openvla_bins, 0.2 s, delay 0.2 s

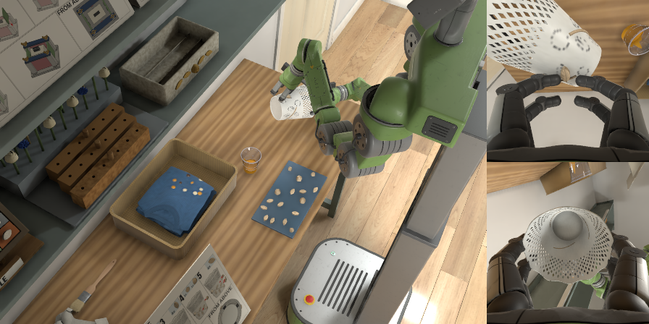R 227 -225 2028, -89 24 -40, 46 47 -75, 112, tips 18 -65 147, 18 63 147, -18 64 147, -18 -62 147. L 139 -249 1956, -29 41 86, -60 63 -50, 19, tips 18 18 131, 18 -17 130, -18 -18 130, -18 18 131. Base. Camera 1606, 3 -62 -78

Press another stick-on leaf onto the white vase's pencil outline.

128 128 128 128 128 128 196 128 128 128 128 128 128 128 128 128 128 128 128 129 126 125 128 128 128 39 128 128 128 128 128 128 128 128 128 128 128 128 128 128 128
